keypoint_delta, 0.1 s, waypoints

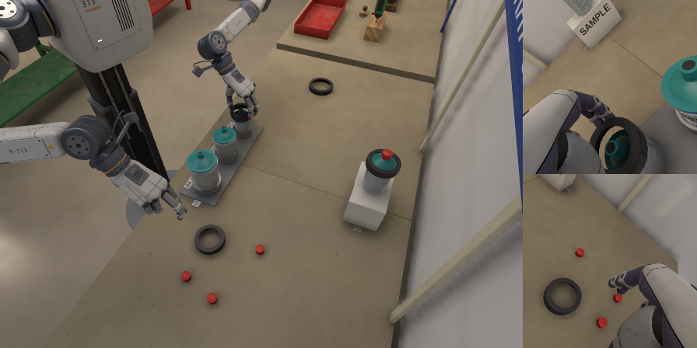R -242 638 421, 0 100 0, 92 0 -40, 96, tips 15 -10 124, 24 104 125, 6 105 126, -9 40 66, -21 39 59. L -72 715 850, 0 100 0, -85 0 53, 66, tips 16 -6 125, 24 -87 125, 6 -87 125, -10 -42 56, -22 -42 51. Base. Camera 1731, 0 78 63, 100 1 0

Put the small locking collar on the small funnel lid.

R500500500t500500500i500501500m500500500r500500499l500500500 L492502493524502502500498518t502467495i499517499m500516497r500501501l500500500 B500500500
